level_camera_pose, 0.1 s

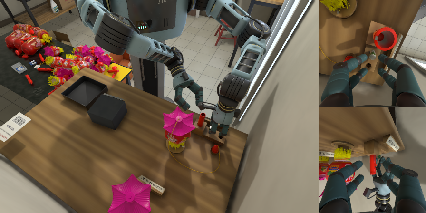R 128 567 468, 37 44 -82, 91 0 42, 42, tips 19 -30 131, 19 29 131, -19 29 131, -19 -29 131. L 216 602 376, 0 100 0, 25 0 97, 23, tips 19 19 131, 19 -20 131, -19 -20 131, -19 20 131. Base. Camera 1465, -1 78 63, 100 1 0
R532642367537544418591500542042t500500500i500500500m500500500r500500500 L554651344500600500525500597023t500500500i500500500m500500500r500500500 B500500500

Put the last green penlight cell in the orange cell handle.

R532642367537544418591500542043r500501500 L554653344500600500525500597013t500495500i500506500m500505500r500494500
